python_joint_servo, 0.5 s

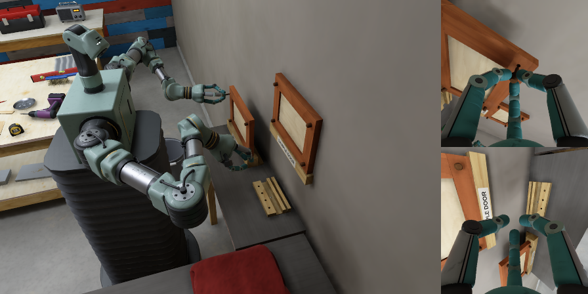R joints 91 49 -88 140 82 -108 -33, 500 -180 1089, 71 5 -70, -66 38 -64, 19, tips 0 -18 147, 15 9 147, -15 9 146. L joints 67 83 -111 134 -29 -66 18, 477 360 1027, 99 -9 -12, 14 87 48, 10, tips 0 12 146, 11 -7 147, -12 -7 147. Torso joints 416. Base. Camera 366 -965 1841, 5 76 -65, 99 -11 -5
right.servo_j([1.594, 0.847, -1.531, 2.436, 1.436, -1.885, -0.577])
right.gripper.move(0.019)
right.move_thumb(0.000, -0.018, 0.147)
right.move_index(0.015, 0.009, 0.147)
right.move_middle(-0.015, 0.009, 0.146)
left.servo_j([1.163, 1.449, -1.933, 2.336, -0.505, -1.145, 0.314])
left.gripper.move(0.010)
left.move_thumb(0.000, 0.012, 0.146)
left.move_index(0.011, -0.007, 0.147)
left.move_middle(-0.012, -0.007, 0.147)
torso.move(0.416)
base.move(0.000, 0.000, 0.000)

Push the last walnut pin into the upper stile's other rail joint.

right.move_index(0.014, 0.008, 0.147)
left.servo_j([1.172, 1.437, -1.921, 2.310, -0.497, -1.123, 0.311])
left.gripper.move(0.000)
left.move_thumb(0.000, 0.009, 0.145)
left.move_index(0.005, -0.005, 0.144)
left.move_middle(-0.006, -0.004, 0.144)
